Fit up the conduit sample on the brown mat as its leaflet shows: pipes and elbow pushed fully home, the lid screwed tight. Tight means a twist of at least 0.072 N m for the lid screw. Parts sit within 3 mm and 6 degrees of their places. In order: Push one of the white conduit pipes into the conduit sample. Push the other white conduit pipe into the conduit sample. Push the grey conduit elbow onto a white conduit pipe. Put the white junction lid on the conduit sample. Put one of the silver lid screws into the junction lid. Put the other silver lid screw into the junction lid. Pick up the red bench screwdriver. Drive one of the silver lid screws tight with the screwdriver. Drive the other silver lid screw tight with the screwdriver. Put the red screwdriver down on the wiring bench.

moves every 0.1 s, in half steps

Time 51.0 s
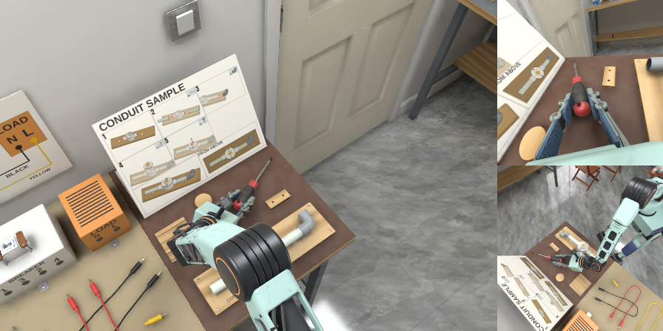C557 R489765392542556572586500450032e498655307

R502464499498500501500
R505434492493504504500
R507414481486510508500
R513406468476518515500
R517408459469522522500e579424475
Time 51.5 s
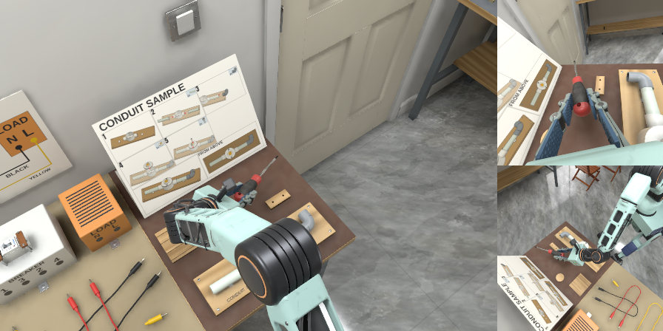C557 R491745387542569559582500442032e507639302

R518410456466522526500
R519414455466522528500
R518422453466524528500
R520432452469524529500
R518442453470524531500
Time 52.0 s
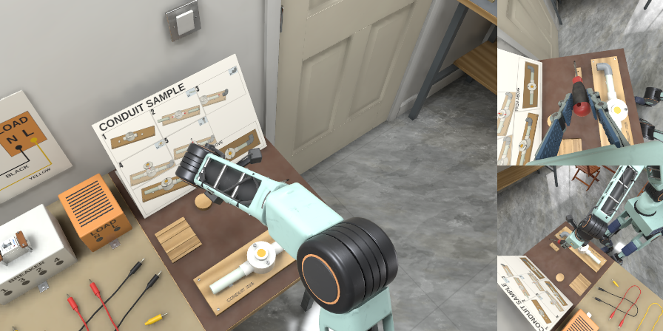C557 R496725375529592527568500426032e526625295

R520444452471524532500
R520448452472522534500
R517452452474522535500
R519456451475524536500
R519462451477524538500
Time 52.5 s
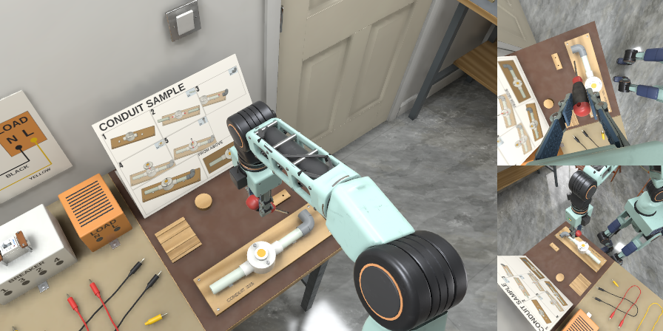C557 R501711362500600500550500413032e541618288

R519468451478522540500
R519474451479522539500
R521482450482522539500
R519490451482522539500
R518498456485520537500
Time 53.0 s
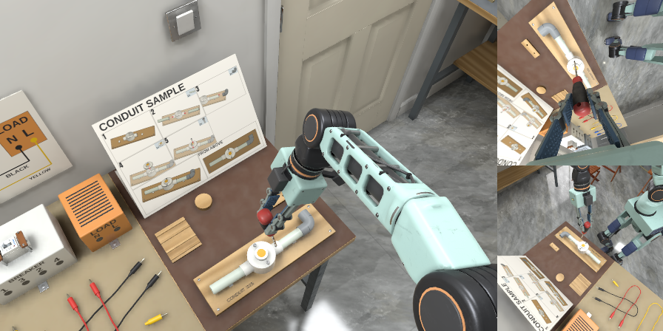C557 R506706350467594489533500406032e555614278

R513506464488516531500
R509512476493510519500e529502487
R504516488496506509500
R502512496
hold
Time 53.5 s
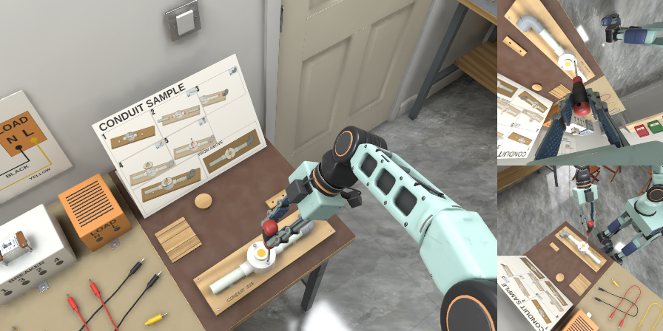C557 R508709344451586487524500403032e561614274

hold
R497508499501496497500
R496514500501492497500
R497514502502496499500
R501512502500502500500
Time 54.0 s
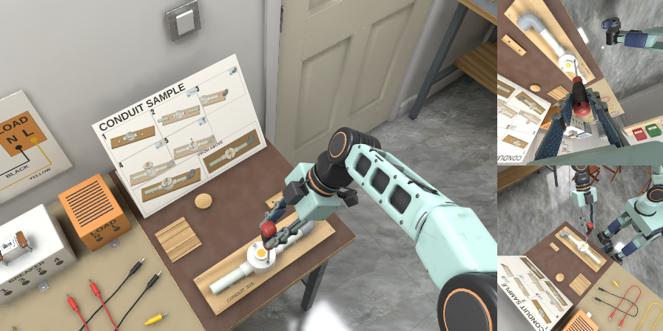C557 R507712344452587486527500404032e561615276

R501508497500508500500
R499508498502510499500
R500508500502506492500
R501508502504502483500
R500508500506500472500
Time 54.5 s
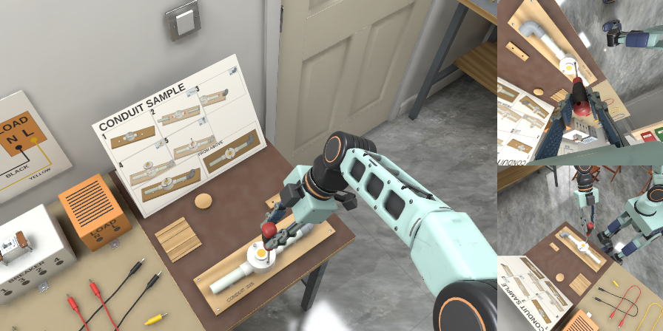C557 R507712344458590490522500402032e559613274

R497508499508500464500
R498508501509500461500
R498508501509502461500
R500510500510502463500
R498510501508502464500
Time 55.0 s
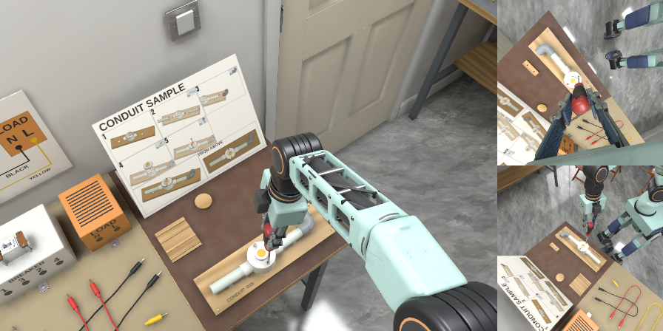C557 R507712343490599497521499402032e547610271

R501510502504516476500
R501508502504536491500
R502508499503566498500
R501508497502590499500
R499508498500600500500
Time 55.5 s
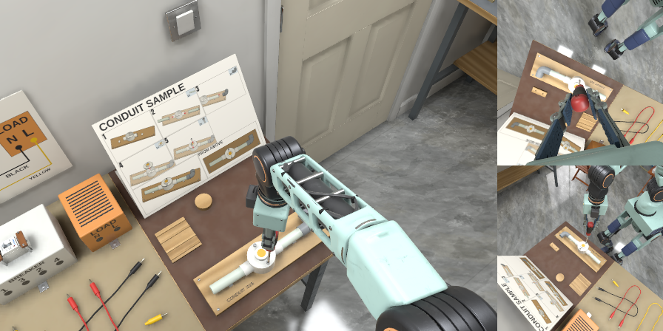C557 R507712343497600500467499406031e542609269

R499508498500604500500
R498508497499604498500
R498508497499604498500
R498508497500604500500
R498508497500604500500
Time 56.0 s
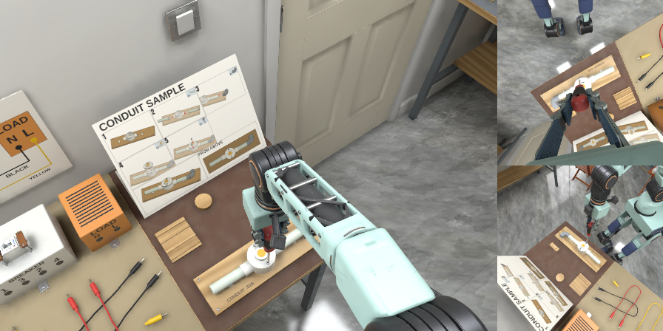C557 R506712342499600502403500475031e538608266

R497508499497602499500
R497508499497602499500
R497508499498604501500
R497508499498606501500
R497508502498604501500
